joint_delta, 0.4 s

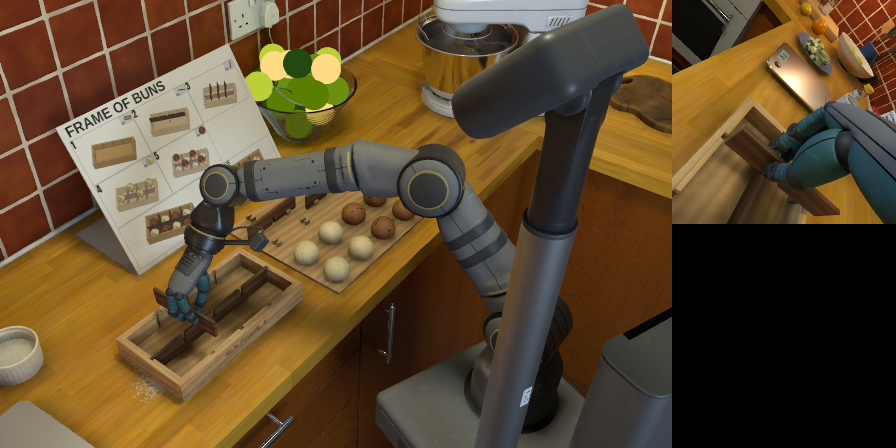R joints -20 36 30 75 20 59 -74, 379 403 88, 0 0 -100, -32 95 0, 1, tips 13 30 104, 21 43 106, 5 44 106. Torso joints 524. Base. Camera -422 614 927, 67 -39 -63, -51 -86 0

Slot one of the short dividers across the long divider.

R483523504482490506490499t501508497i499495498m500496498 B500500500
